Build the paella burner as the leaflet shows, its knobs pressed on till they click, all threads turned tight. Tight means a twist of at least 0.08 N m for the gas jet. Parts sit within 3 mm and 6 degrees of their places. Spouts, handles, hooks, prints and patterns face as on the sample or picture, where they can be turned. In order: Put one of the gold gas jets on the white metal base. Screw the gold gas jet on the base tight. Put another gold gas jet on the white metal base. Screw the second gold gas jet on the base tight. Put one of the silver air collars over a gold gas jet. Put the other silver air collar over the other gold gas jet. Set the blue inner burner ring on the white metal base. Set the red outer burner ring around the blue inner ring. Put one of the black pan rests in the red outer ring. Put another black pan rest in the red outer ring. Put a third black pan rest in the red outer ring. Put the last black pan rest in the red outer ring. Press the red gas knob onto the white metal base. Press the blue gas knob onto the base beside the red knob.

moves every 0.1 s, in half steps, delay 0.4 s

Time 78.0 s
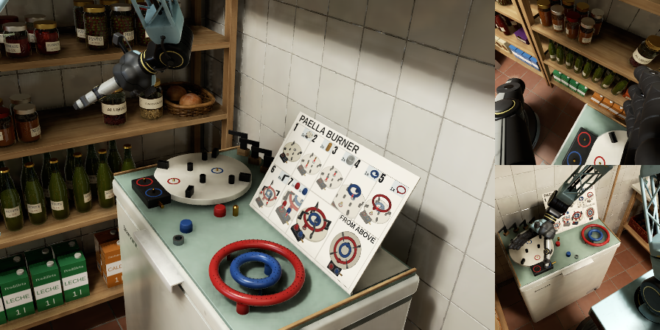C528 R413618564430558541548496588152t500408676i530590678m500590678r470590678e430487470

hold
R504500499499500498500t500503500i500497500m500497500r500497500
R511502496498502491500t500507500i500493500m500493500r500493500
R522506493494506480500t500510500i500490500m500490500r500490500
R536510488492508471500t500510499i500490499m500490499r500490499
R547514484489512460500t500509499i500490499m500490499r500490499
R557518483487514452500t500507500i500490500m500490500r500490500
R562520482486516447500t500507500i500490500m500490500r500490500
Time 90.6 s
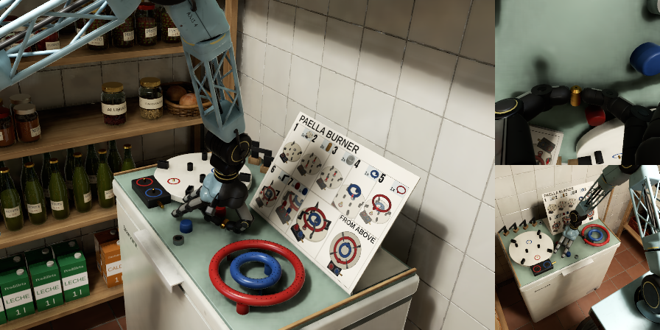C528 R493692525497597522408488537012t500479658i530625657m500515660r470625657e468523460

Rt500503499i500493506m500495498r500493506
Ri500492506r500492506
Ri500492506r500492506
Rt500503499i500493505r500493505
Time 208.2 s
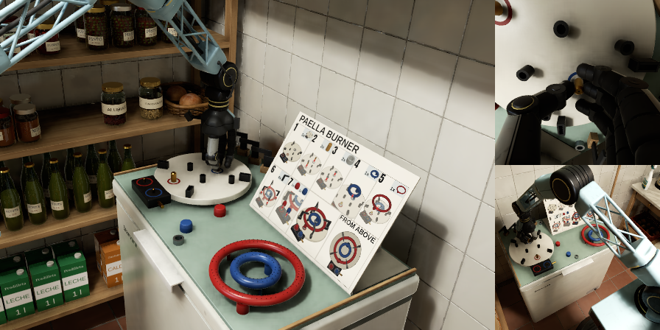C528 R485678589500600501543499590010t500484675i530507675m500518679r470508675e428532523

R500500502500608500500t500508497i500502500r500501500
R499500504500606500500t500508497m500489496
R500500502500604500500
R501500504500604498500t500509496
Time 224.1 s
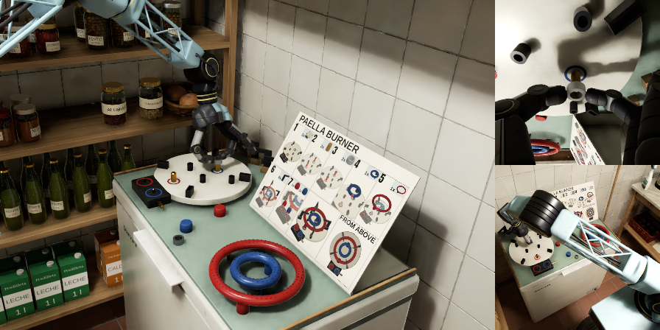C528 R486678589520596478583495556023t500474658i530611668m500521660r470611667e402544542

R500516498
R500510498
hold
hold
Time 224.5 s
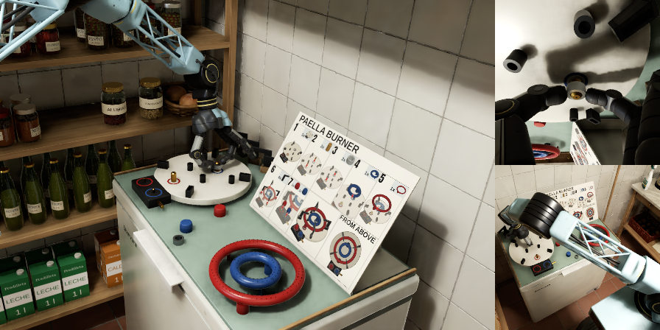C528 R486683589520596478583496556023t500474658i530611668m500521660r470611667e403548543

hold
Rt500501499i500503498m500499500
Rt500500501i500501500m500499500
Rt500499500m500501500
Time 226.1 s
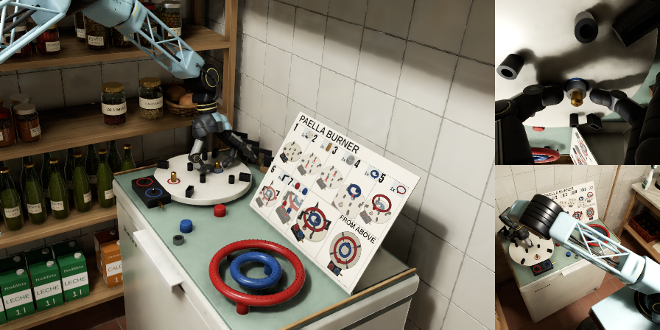C528 R486685589520596478583495556034t500469658i530618663m500527660r470619662e403548543

hold
Ri500501499
Ri500504496r500503497
Ri500504496
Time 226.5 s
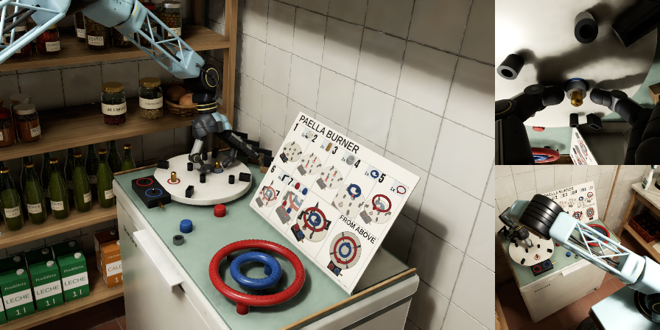C528 R486685589520596478583495556034t500470658i530624657m500527660r470624658e403548543

R500498500t500498500m500502500
R500492500i500504496
R500486500i500503497
R499474496502500500500
R497464487504500499500
R493458468513498499500
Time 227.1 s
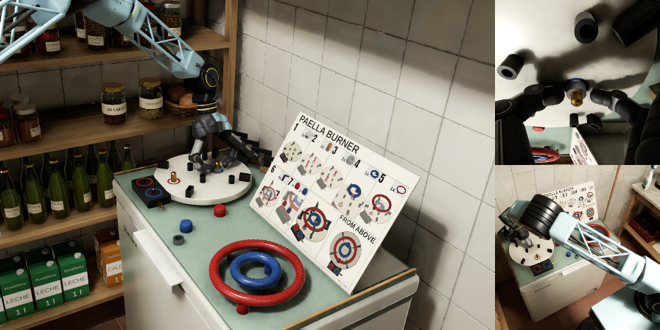C528 R486685589520596478583495556035t500469658i530622660m500528660r470622660e403548543

R488460448521498497500i500503497
R484468428530498497500
R482478418534496496500
R480484417534496496500i500503497
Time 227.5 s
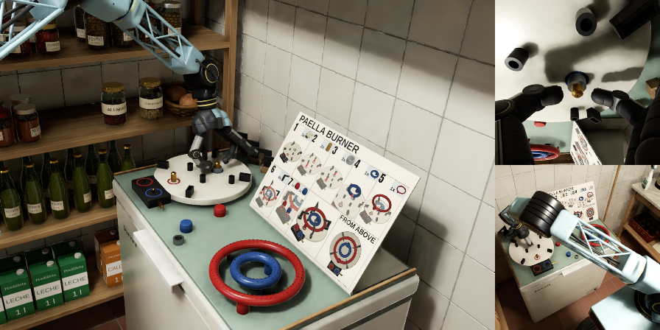C528 R486679588520596480583494556037t500468658i530621660m500529660r470622659e402540541

R482488426528498496500e541418423
R484490435521498499500i500503497e546438429
R486494439519498498500i500503497e557448423
R485494431517498498500i500503497e565450415
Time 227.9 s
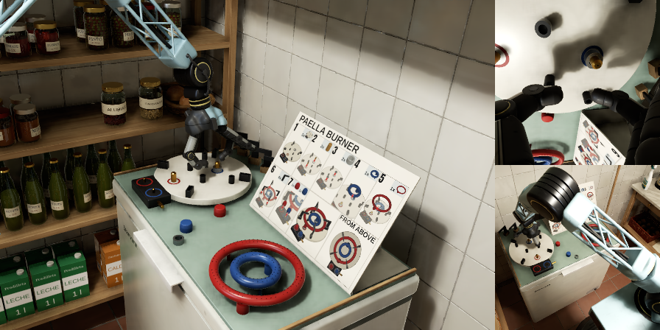C528 R483674574524597501581480555038t500468658i530620661m500529660r470622659e405517527

R482496420515498499500i500503497e569456409
R479498413510498500500i500503497
R478502402i500504496
R476504394499500504500
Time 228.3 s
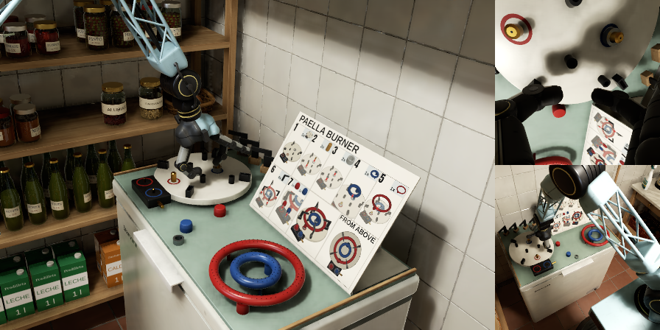C528 R479672561526595516579469553038t500468658i530618663m500529660r470622659e415506512

R473514389494500509500i500506495
R476524394489502514500
R477536396483502519500
R479540398480500522500i500505496
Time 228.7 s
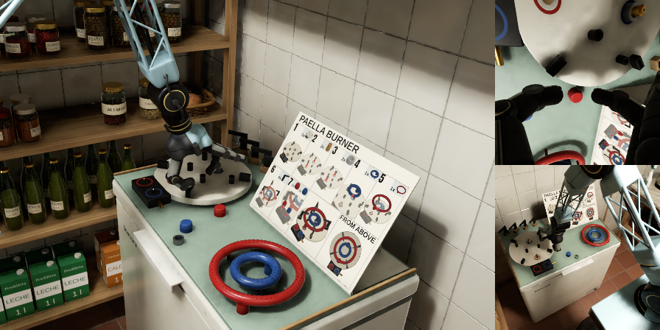C528 R475671543527594522579466551038t500468658i530615665m500529660r470622659e425499496

R481540407480500522500i500505496
R484534418483502521500i500505496
R487526443488502516500i500504496
R492516463491500510500
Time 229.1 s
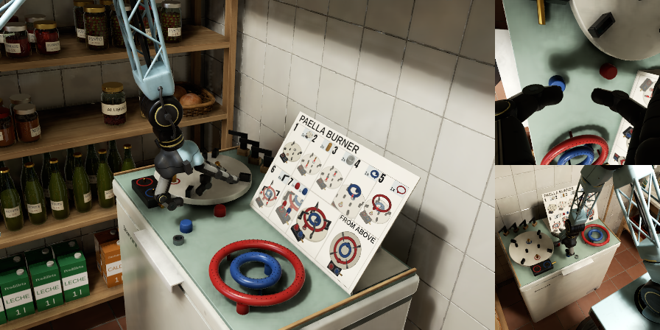C528 R470676522518597514582477553038t500468658i530618663m500529660r470622659e432499489

R496508483
hold
R500500500
hold
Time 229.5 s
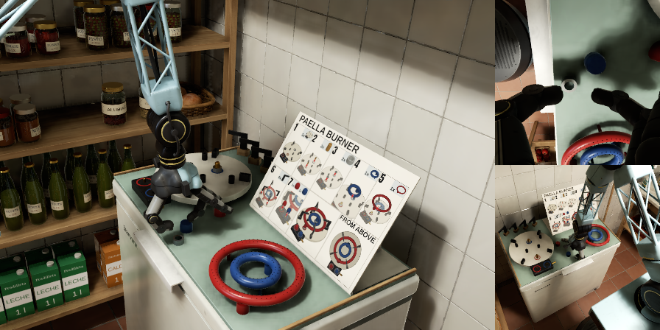C528 R467683507506600505584492554038t500468658i530623658m500529660r470622659e437502487

hold
R500504500
R500508500
R502520500
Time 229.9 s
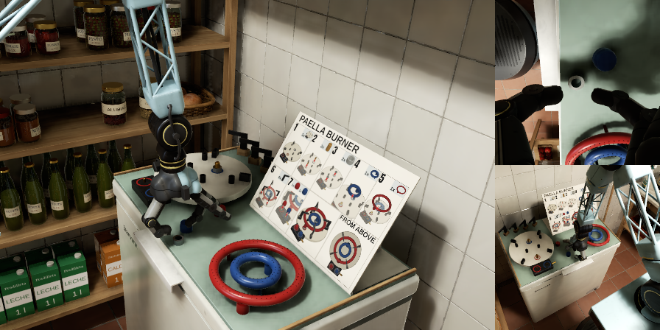C528 R467683506505600503584494555038t500468658i530624657m500529660r470622659e437502487

R501530502
R500536500
R500534500
R500526498
R500516500
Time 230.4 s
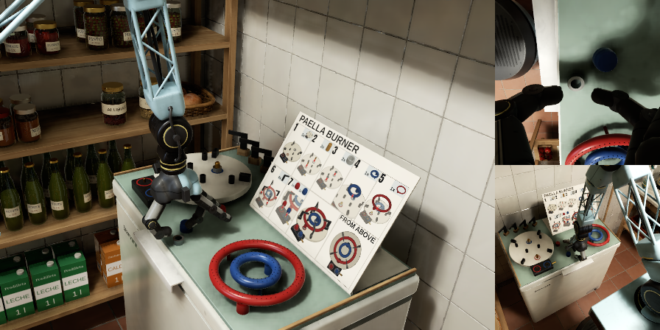C528 R467686506505600503584494555038t500468658i530624657m500529660r470622659e439505489

R500506500500500500500
hold
hold
hold
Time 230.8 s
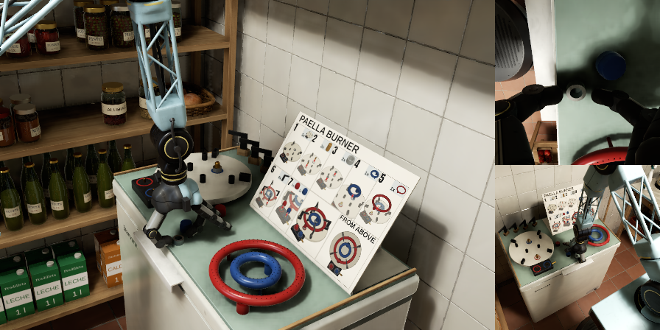C528 R467692506505600503584494555038t500468658i530624657m500529660r470622659e443510490

Rt500504500m500496500r500503497
Rt500505500m500495500
Rt500505500m500495500
Rm500495500r500503497
Rt500503500m500495500
Rt500503500m500496500
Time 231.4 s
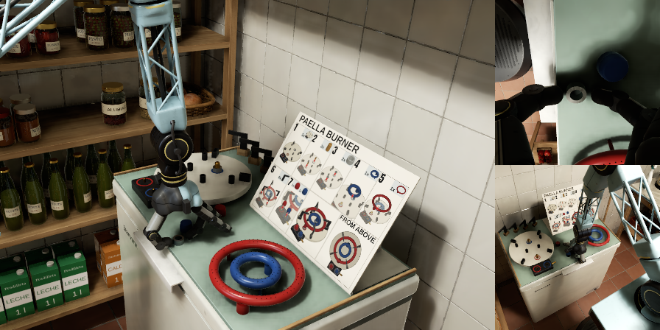C528 R467693506505600503584495555034t500470658i530624657m500527660r470622660e443510490

Rt500499500m500499500
Rt500500499i500498502m500497498r500502498
Ri500494505r500499500
Rt500502499i500493506m500496499r500498501
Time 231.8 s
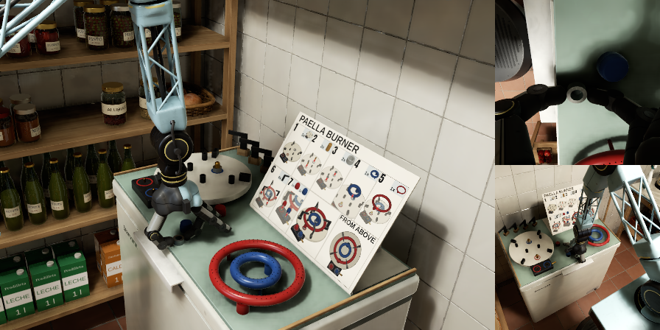C528 R467693506505600503584495555025t500474658i530624657m500522660r470621660e443510490

Ri500492506m500497500r500499501
Ri500493506
Ri500494504m500497499r500502498
R500498500t500503500i500495503
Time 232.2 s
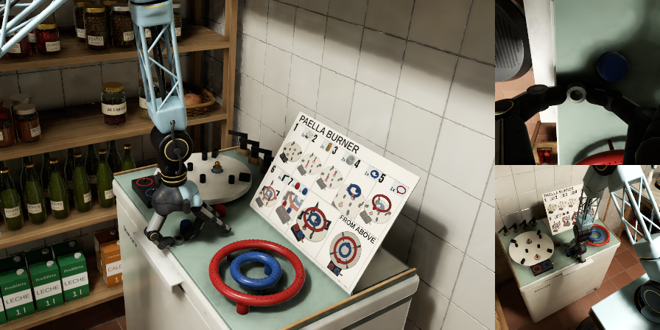C528 R467693506505600503584495555024t500473657i530620661m500520659r470616664e443510490

R500494500i500499501
R500486500i500499501r500496502
R500472500t500502499r500495504
R500460502i500500499r500495503
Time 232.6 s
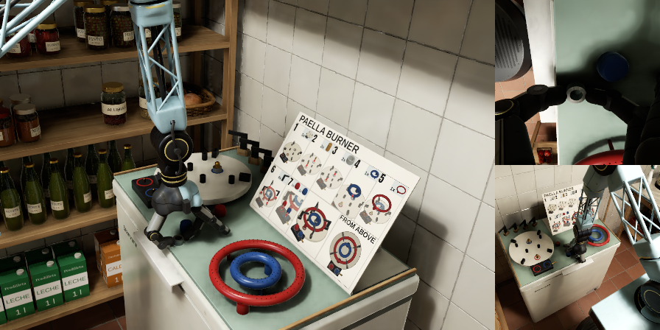C528 R467693506505600503584495555023t500473658i530612667m500520660r470616664e443510490

R498448508i500500499
R496444516
R493446537
R488454559
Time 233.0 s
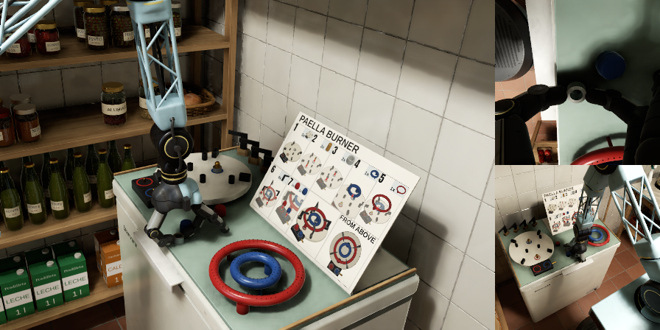C528 R467689506505600503584494555023t500474658i530611668m500520660r470613666e440506489

R484470585
R483482599
R481494608
R480498610
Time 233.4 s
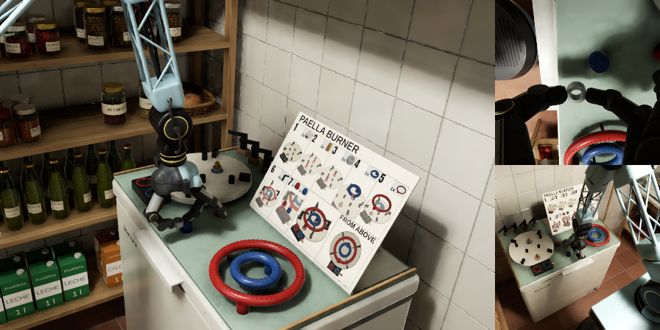C528 R466678511505600503584494555023t500474658i530611667m500520660r470610668e430499490

R480500612500502500500
R480498612
R480500612
R480500610502500499500
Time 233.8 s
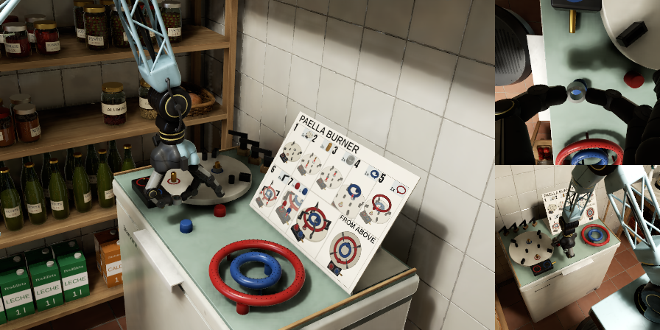C528 R462675533504600503584495555023t500474658i530611667m500520660r470610668e420501502

R483502599
R484502585
R488504561
R493502539
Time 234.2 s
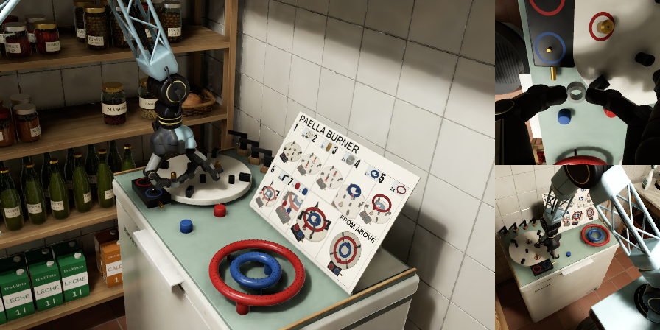C528 R458675553504600502584495554023t500474658i530611667m500520660r470610668e411506514

R498502518
hold
hold
hold
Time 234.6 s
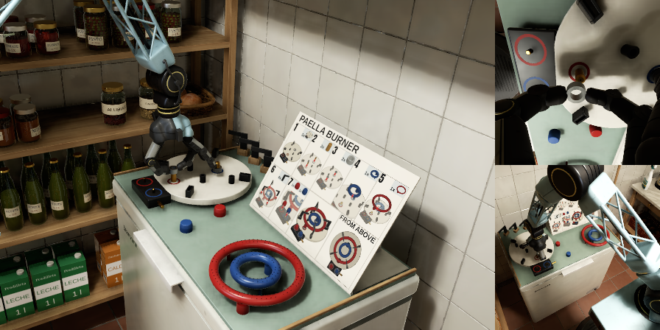C528 R455676569505600503584495554023t500474658i530611667m500520660r470610668e407510520

R500500498
R503502497
R503506497
R503510497
R500514498
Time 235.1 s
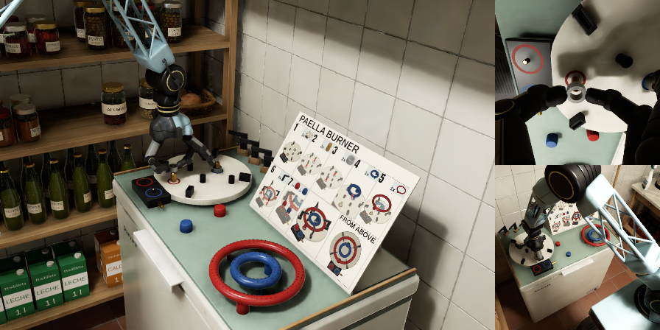C528 R455676570505600503584494554023t500474658i530611667m500520660r470610668e407511521

R500518500
R500522500
R500524500
R500524500
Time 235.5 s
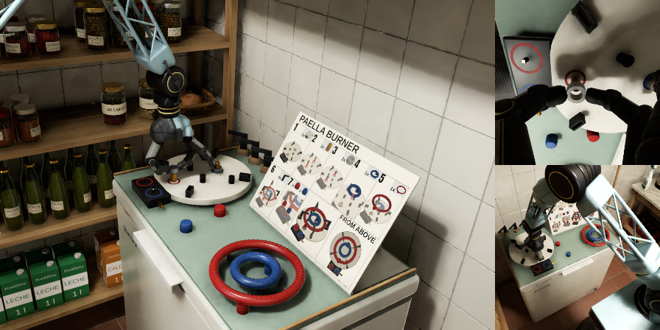C528 R455678569505600503584494554023t500474658i530611667m500520660r470610668e408512521

R500522500
R500516500
R500510498
hold
